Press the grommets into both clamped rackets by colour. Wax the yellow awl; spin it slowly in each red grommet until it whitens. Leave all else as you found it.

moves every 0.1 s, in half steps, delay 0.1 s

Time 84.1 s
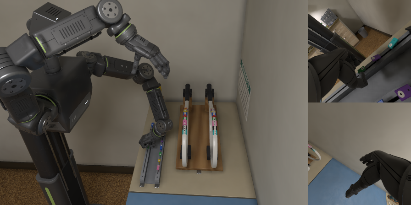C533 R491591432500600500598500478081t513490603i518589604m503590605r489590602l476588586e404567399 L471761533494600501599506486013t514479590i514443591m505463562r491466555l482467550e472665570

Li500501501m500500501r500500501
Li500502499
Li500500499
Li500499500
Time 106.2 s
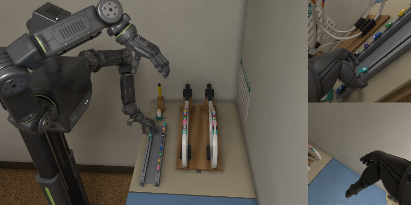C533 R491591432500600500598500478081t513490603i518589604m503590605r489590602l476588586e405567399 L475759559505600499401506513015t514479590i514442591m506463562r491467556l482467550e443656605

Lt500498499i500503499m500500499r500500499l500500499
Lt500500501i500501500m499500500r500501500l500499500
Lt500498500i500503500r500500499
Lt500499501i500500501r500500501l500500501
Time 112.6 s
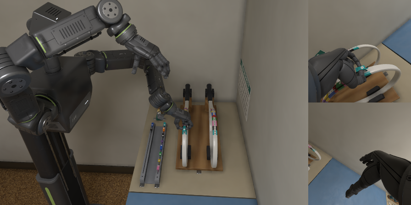C533 R491591432500600500598500478081t513490603i518589604m503590605r489590602l476588586e404567399 L521705499509600498401510510002t515472590i517453591m506462552r491464547l482465542e477644575

L497512501
L498512499
L498512499
hold
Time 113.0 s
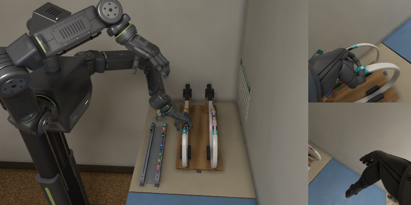C533 R491591432500600500598500478081t513490603i518589604m503590605r489590602l476588586e404567399 L521707499509600498401509510002t515472590i517453591m506462552r491464547l482465542e476646575

hold
L497498501
hold
hold
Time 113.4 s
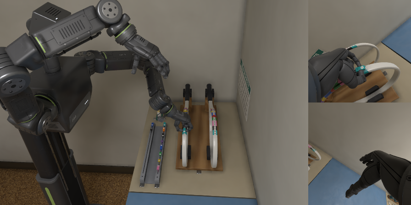C533 R490591432500600500598500478081t513490603i518589604m503590605r489590602l476588586e404567399 L521708499509600498401510510002t515472590i517453591m506462552r491464547l482465542e476646575

hold
hold
hold
Lt501496499i500504498
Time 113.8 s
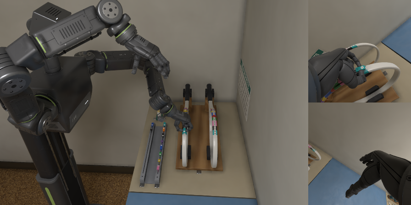C533 R491591432500600500598500478081t513490603i518589604m503590605r489590602l476588586e404567399 L521707499509600498401510510002t515472590i517453591m506462552r491464547l482465542e476646575

Lt500499500i500501500
Lt500501500i500499500
Lt500502500i500499500
Li500498499
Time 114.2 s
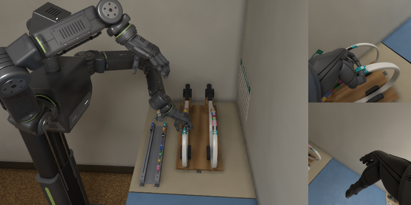C533 R491591432500600500598500478081t513490603i518589604m503590605r489590602l476588586e404567399 L521707499509600498401510510004t515473590i516451592m506462552r491464547l482465542e476646575

Lt500503500i500498500
Lt499507501i499492500m500501502r500500501l500500501
Lt499507500i499491500m500501505r500501504l500502504
Lt499504500i498493500m500500506r500501503l500501503
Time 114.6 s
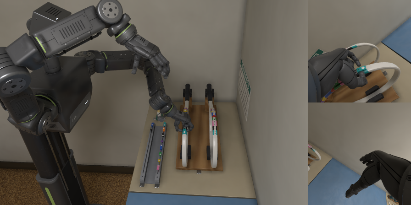C533 R491591432500600500598500478081t513490603i518589604m503590605r489590602l476588586e404567399 L521708499509600498401510510012t515479591i516446592m506463554r491464548l481465543e476646575

Lm500500505r500501505l501501505
Lm500500505r500501504
L498494499t500499500r500501504l501501503
L498490499r500500502
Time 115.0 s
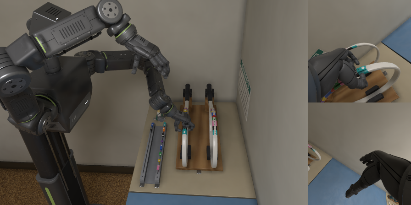C533 R491591432500600500598500478081t513490603i518589604m503590605r489590602l476588586e404567399 L521708499509600498401510510016t514481591i514441592m506463561r491466554l482467548e476646575

L498480499l500500501
L492468504r500500501
L483448511500506500500
L467434526501518503500
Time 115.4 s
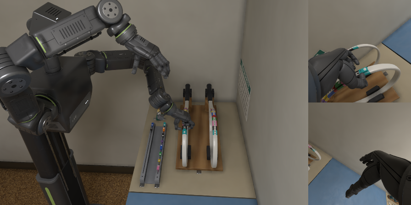C533 R491591432500600500598500478081t513490603i518589604m503590605r489590602l476588586e404567399 L520704499509600498401510510016t514480591i514441592m506463562r492466555l482467550e476645575

L443434556503546510500
L427444584505574515500
L417470604510598521500
L418492613511608521500
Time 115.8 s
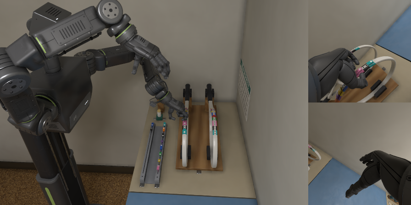C533 R491591431500600500598500478081t513490603i518589604m503590605r489590602l476588586e404567399 L512695508504600499406504535016t514480591i514441592m506463562r492466556l482467550e470639587

L426514609514614520500
L432530603515614518500
L439542597516616514500
L443552592516616510500e460498528
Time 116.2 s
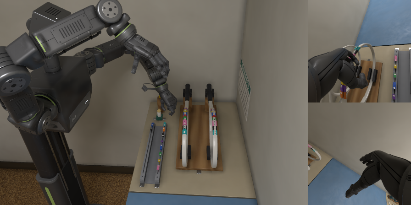C533 R490590432500600500598500478081t513490603i518589604m503590605r489590602l476588586e405567399 L500698526494599509443490581016t514480591i514441592m506463562r492466556l482467550e454634603

L442560589513618505500e472502518
L444568588508618503500
L445574586502620501500
L448580583497620501500
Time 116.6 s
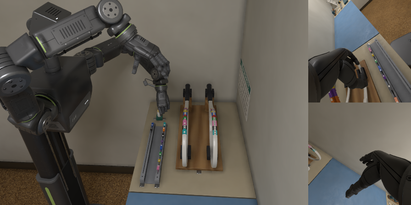C533 R491591432500600500598500478081t513490603i518589604m503590605r489590602l476588586e405567399 L493706539499598518494482598016t514480591i514441592m506463562r492466556l482467550e448634607

L451584580492618504500
L454588579489618507500
L455594577487616512500
L458600574487616517500e547534464
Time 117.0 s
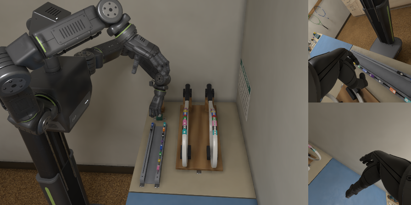C533 R491591432500600500598500478081t513490603i518589604m503590605r489590602l476588586e405567399 L485720553508599511560486579016t514480591i514441592m506463562r492466556l482467550e448638607

L459608572489616519500e558542453
L462614569491614520500e564550442
L464624563494612521500
L470624553498602518500
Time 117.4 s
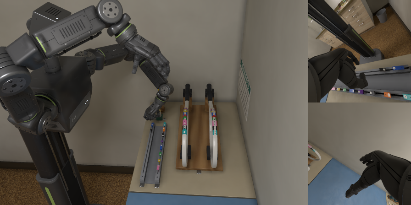C533 R491591432500600500598500478081t513490603i518589604m503590605r489590602l476588586e405567399 L479738564502600500596498529016t514480591i514441592m506463562r492466556l482467550e455644601

L477612539500576513500
L485592522502550507500
L490564511
L494544504
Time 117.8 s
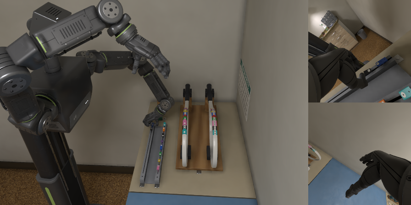C533 R491591432500600500598500478081t513490603i518589604m503590605r489590602l476588586e405567399 L476755570494600500599506489016t514480591i514441592m506463562r492466556l482467550e463654591

L496530501
L498524499t500497500i500503500
L498520499t500497499i500503499r500500499
L498516499t500501500i500501500r501500500
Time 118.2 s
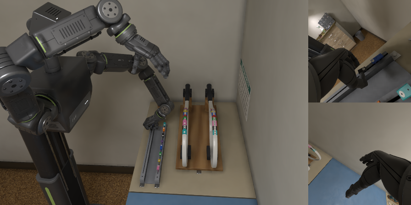C533 R491591432500600500598500478081t513490603i518589604m503590605r489590602l476588586e404567399 L476760570494600501599506487014t514479591i514442592m506463562r492466556l482467550e464659587

L498512499t500501500i500501500r501500500
L498508499t500498499i500503499r500500499
Lt500498500i500501500r499500500
L498502499i500502500
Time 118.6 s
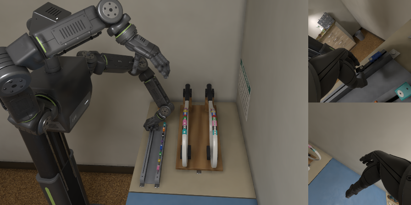C533 R491591432500600500598500478081t513490603i518589604m503590605r489590602l476588586e405567399 L476762570494600501599506487012t514478590i514444591m506463562r492466555l482467550e464660586

Li500499501
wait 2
L496496499
L497496497t500498500i500503500
Lt500495500i500505500
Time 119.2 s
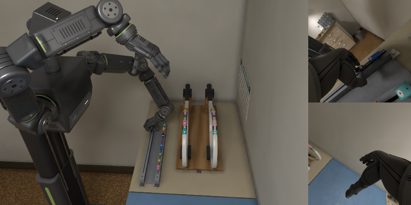C533 R491591432500600500598500478081t513490603i518589604m503590605r489590602l476588586e405567399 L476763570495600501599505487011t514477590i515444592m506463562r491466555l482467550e464661586

Li500505500
Li501505500
Li501505500
Li501506500
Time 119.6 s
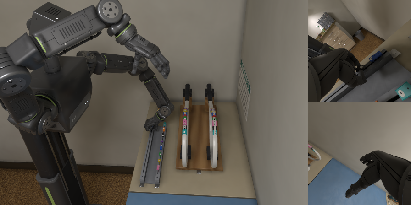C533 R491591432500600500598500478081t513490603i518589604m503590605r489590602l476588586e405567399 L476762570495600501599505487004t514473590i515449592m506463562r491466555l482467550e464660586

Lt500501499i500502498
Lt501497498i500503497m500500498r500500498l500500498
L498498499t501495497m500500497l501500498
L498494499t501494497i501505498r500500498
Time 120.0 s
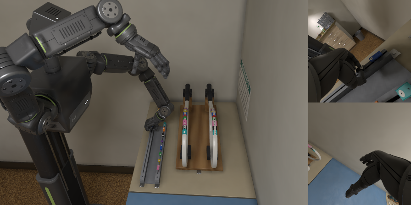C533 R491591432500600500598500478081t513490603i518589604m503590605r489590602l476588586e405567399 L476762570495600501599505487004t514474590i515452592m506463562r491466555l482467550e464660586

L498488499t501495498m500500497r500500498l501500498
L498480499r500500498
L496472499m500500497r500500498l500500498
L499456496500492500500r500500498l500500498e500470517
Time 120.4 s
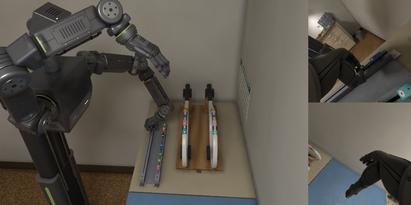C533 R491591432500600500598500478081t513490603i518589604m503590605r489590602l476588586e405567399 L476761570495600501599505487002t515473589i516452591m506463557r492466552l483467547e464660587

L503436491501482498500
L509408480500454494500m500500498r500500498l500499498
L516384468500428487500
L521372454502406482500
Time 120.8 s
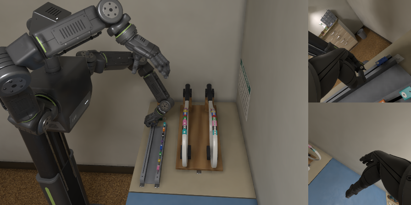C533 R491591432500600500598500478081t513490603i518589604m503590605r489590602l476588586e405567399 L476752569496600501600504495002t515473590i516452591m506463555r492467550l482467545e463653591

L527372444506394479500m500499498r500499499l500499499
L531378439508388477500
L533386433512384479500e447446547
L536392430513384483500
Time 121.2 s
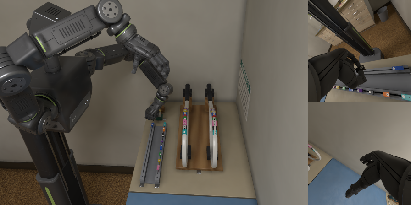C533 R491591432500600500598500478081t513490603i518589604m503590605r489590602l476588586e405567399 L480736563505600503592494539003t515473590i516452591m506462553r492466548l482466544e453643603

L539400427513382488500r500499499
L543404424509382493500
L543410422506382496500
L546412421501382498500
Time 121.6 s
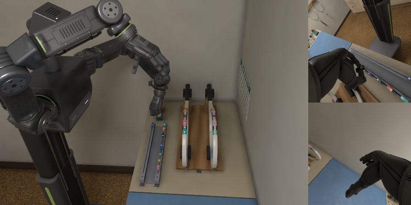C533 R491591432500600500598500478081t513490603i518589604m503590605r489590602l476588586e405567399 L487717551508598517544481588003t515473590i516452591m506462552r492465548l482465543e447637607

L549416420496382499500
L551422419491382497500
L553426415485382494500e526482486
L555432409482384491500
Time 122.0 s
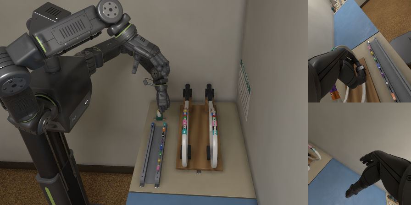C533 R491591432500600500598500478081t513490603i518589604m503590605r489590602l476588586e405567399 L493706541498598520491480597003t515473590i516452591m506462552r492465547l482465543e448634607

L558438406479384488500
L565448398479386482500
L572460392480386478500
L581482389486388476500
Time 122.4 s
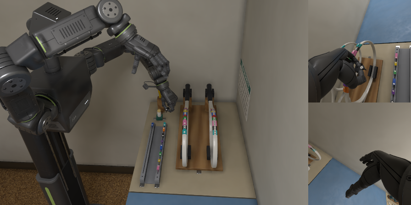C533 R491591432500600500598500478081t513490603i518589604m503590605r489590602l476588586e405567399 L504695525494599508429490569003t515473590i516452591m506462552r492465547l482465543e455632602

L587502391487396476500
L577526413492424482500
L556540442494456487500
L531538469e531520452
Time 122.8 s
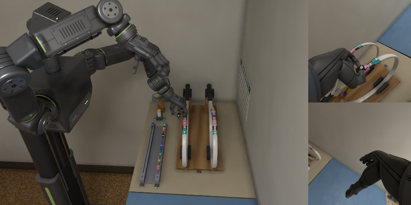C533 R491591432500600500598500478081t513490603i518589604m503590605r489590602l476588586e405567399 L517694509502600500402502522003t515473590i516452591m506462552r492465547l482465543e471636586

L512528490499492496500e513514475
Le507506488
hold
hold
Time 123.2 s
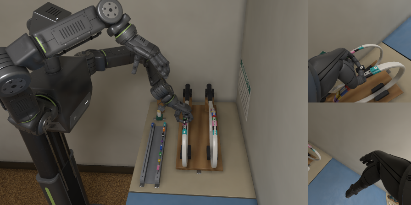C533 R490590432500600500598500478081t513490603i518589604m503590605r489590602l476588586e404567399 L521698505506600499401506513003t515473590i516452591m506462552r492465547l482465543e475639580

hold
hold
hold
hold
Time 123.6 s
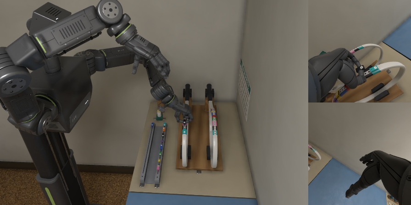C533 R491591432500600500598500478081t513490603i518589604m503590605r489590602l476588586e404567399 L521699505506600499401506513003t515473590i516452591m506462552r492465547l482465543e475639580

hold
hold
L497500501
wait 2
L496500501499498497500t501494498i501506497r500499499
L496504501498496493500
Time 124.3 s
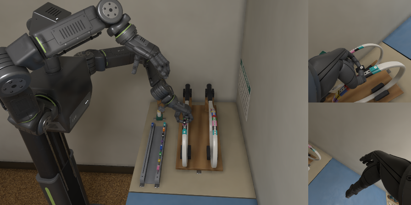C533 R491591432500600500598500478081t513490603i518589604m503590605r489590602l476588586e404567399 L521699505506600499401506513003t515473590i516452591m506462552r492465547l482465543e475639580

L496508501496494492500
L496512501
L497514501
L497514501
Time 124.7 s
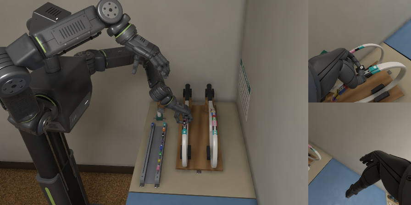C533 R491591432500600500598500478081t513490603i518589604m503590605r489590602l476588586e404567399 L521700505509600498401509511003t515472590i515453591m506462552r492464547l482465543e475640580

L498514499501500498500
L498512499
L498512499
L497512501
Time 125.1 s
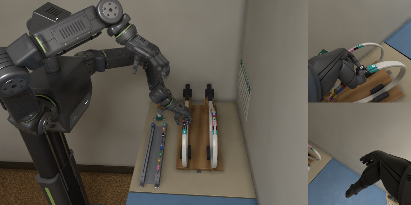C533 R491591432500600500598500478081t513490603i518589604m503590605r489590602l476588586e404567399 L521703505510600498401510510003t515472590i515453591m506462552r492464547l482465543e475642580

L497514501
L497514501
L498512499
hold
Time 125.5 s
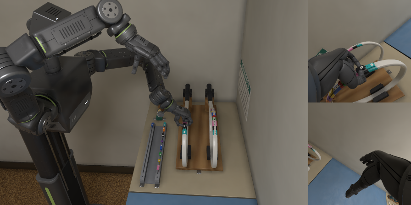C533 R491591432500600500598500478081t513490603i518589604m503590605r489590602l476588586e404567399 L521705505510599498401510510003t515472590i515453591m506462552r492464547l482465543e475643580

hold
L497498501
hold
hold
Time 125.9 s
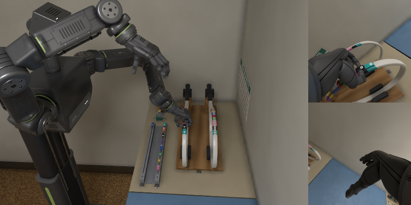C533 R490591432500600500598500478081t513490603i518589604m503590605r489590602l476588586e404567399 L521706505510599498401510510002t515472589i515453591m506462552r492464547l482465543e475643579

hold
hold
hold
Lt500496499i501504498
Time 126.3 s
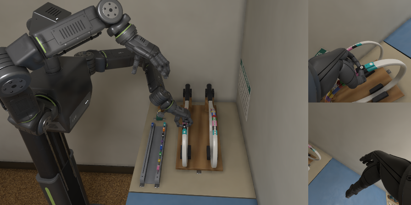C533 R491591432500600500598500478081t513490603i518589604m503590605r489590602l476588586e404567399 L521706505510600498401510510002t515472590i515453591m506462552r492464547l482465543e474643579

Lt500499500i500501500
Lt500501500i500499500
Lt500502500i500499500
Lt500502500i500499500
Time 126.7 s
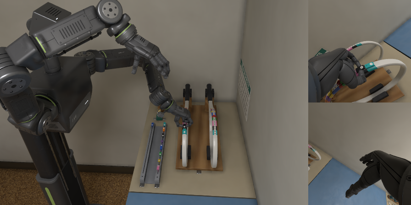C533 R491591432500600500598500478081t513490603i518589604m503590605r489590602l476588586e404567399 L521705505510599498401510510004t515473590i515451592m506462552r492464547l482465543e474643579

Lt500503500i500498500
Lt500506500i499492499m500501502r500500501l500500501
Lt499507501i498491499m500501505r500501503
Lt499503501i499493500m500502506l500502504
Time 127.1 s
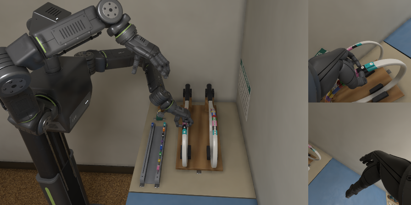C533 R491591432500600500598500478081t513490603i518589604m503590605r489590602l476588586e404567399 L521706505510600498401510510009t515477590i515448592m506462553r492464547l482465543e474643579

Lm500501506r500502505l500501503
Lm499500505r500500504l501502503
L498496499r500500503l501501502
L498490499r500500502l501501502
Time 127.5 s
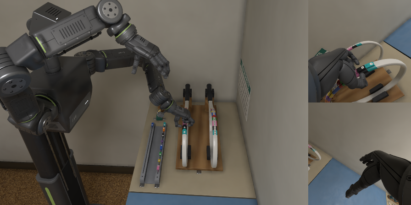C533 R491591432500600500598500478081t513490603i518589604m503590605r489590602l476588586e404567399 L521706505510599498401510510015t514480591i514441592m506464560r492466552l482467547e474643579

L496482499m500500501
L493470502r500500502l500500501
L483452511
L467438526r500500501
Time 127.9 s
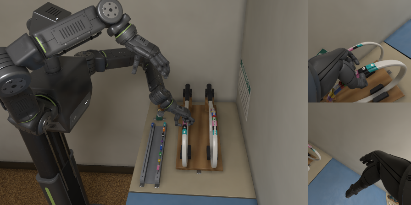C533 R491591432500600500598500478081t513490603i518589604m503590605r489590602l476588586e404567399 L521703505510599498401510510015t514480591i514441592m505464562r492466554l482468549e474643580

L447438557l500499501
L429450589
L420476613
L417498627501502503500
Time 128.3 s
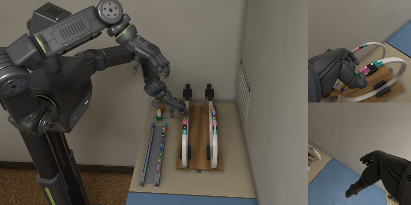C533 R491591431500600500598500478081t513490603i518589604m503590605r489590602l476588586e404567399 L515695512510599498401510510015t514480591i514441592m505464562r492466555l482467550e469639588

L420524632
L424542632
L429558629
L433568625501502503500
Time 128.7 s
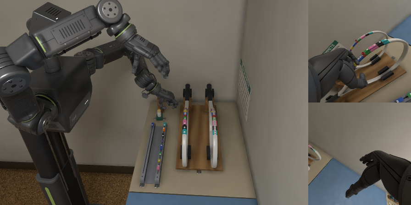C533 R490591432500600500598500478081t513490603i518589604m503590605r489590602l476588586e405567399 L504695529510600498401510511015t514480591i514441592m505464562r492466555l482467550e450637605

L436578621
L440586617501502503500
L444594612
L446602608501500503500
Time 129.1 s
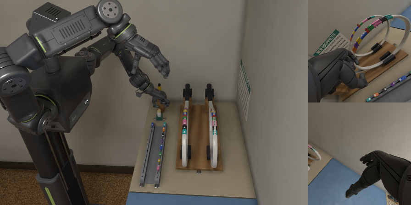C533 R490591432500600500598500478081t513490603i518589604m503590605r489590602l476588586e405567399 L493708551509600498401509512015t514480591i514441592m505464562r492466555l482467550e431635614

L448608602502500505500
L450614597
L452620591
L454626583501502503500
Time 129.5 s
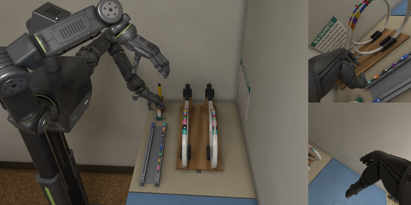C533 R491591432500600500598500478081t513490603i518589604m503590605r489590602l476588586e405567399 L486725568507600499401507512015t514480591i514441592m505464562r492466555l482467550e424633616

L461630573
L467628560
L474612542
L483592524
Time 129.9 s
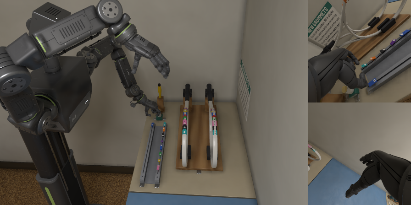C533 R491591432500600500598500478081t513490603i518589604m503590605r489590602l476588586e405567399 L480745581506600499401506513015t514480591i514441592m505464562r492466555l482467550e430639614

L490570509
L495554502t500497500i500503500
L496538501t500497499i500502499
L498528499t501495498i501505498m500500498r500500498l500500498
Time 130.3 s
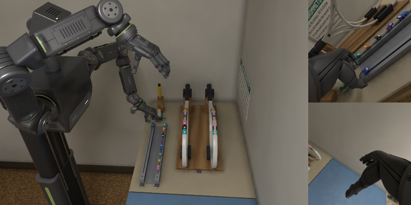C533 R491591432500600500598500478081t513490603i518589604m503590605r489590602l476588586e405567399 L478757584506600499401506513015t514480591i514441592m505464562r492466555l482467550e437647611

L498518499t500501500i500501500m500499500r500501500l500501500
L498510499t500499500i500502500m500500499r499500500l500500499
L498504499t500501501i500499501m500500501r500500501l500500501
Lt500499500i500502500
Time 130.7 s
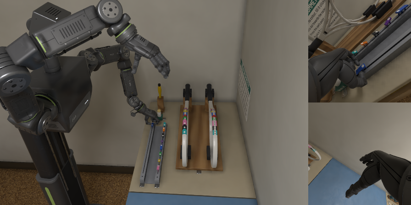C533 R491591432500600500598500478081t513490603i518589604m503590605r489590602l476588586e405567399 L478762584506600499401506513011t514477590i514444591m505463561r492466555l482467549e439650609

Lt500501500i500500501
hold
Li500499500
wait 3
L499498497
hold
hold
L499498497t500497500i500503500
Lt500495500i500505500
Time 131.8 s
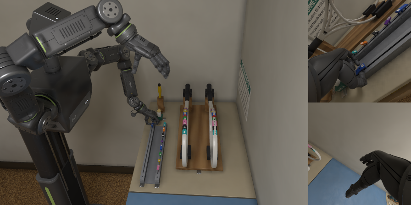C533 R491591432500600500598500478081t513490603i518589604m503590605r489590602l476588586e405567399 L478762584506600499401506513011t514477590i515444591m505464562r492466555l482467550e440650609

hold
Li501505500
Li501505500
Lt500499500i500505500
